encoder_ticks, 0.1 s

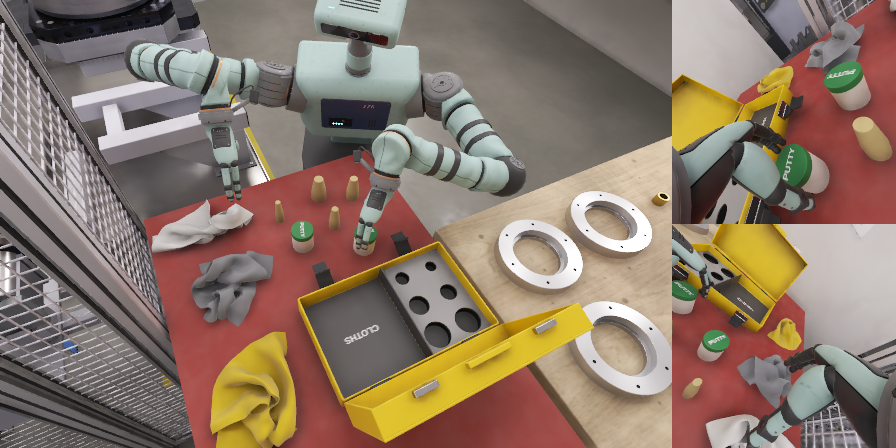R joints 125 96 -75 119 -109 92 -165, 487 -251 182, -1 0 -100, 98 22 0, 81, tips 13 -10 103, 18 89 104, 3 90 105. L joints 94 46 -49 116 101 -118 104, 520 35 64, 0 0 -100, -96 30 1, 67, tips 13 0 105, 18 -82 106, 3 -78 105. Torso joints 134. Base. Camera 1039 -32 792, -59 0 -81, -5 100 3
3474,3146,1200,3405,813,3091,167,81,13,-10,103,18,89,104,3,90,105,3117,2572,1493,3363,3201,703,3236,67,13,0,105,18,-82,106,3,-78,105,134,0,0,2048

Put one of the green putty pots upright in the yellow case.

3474,3146,1199,3405,813,3091,167,81,13,-10,103,18,89,104,3,90,105,3117,2571,1492,3364,3200,703,3236,66,13,0,105,18,-78,106,3,-79,105,134,0,0,2048
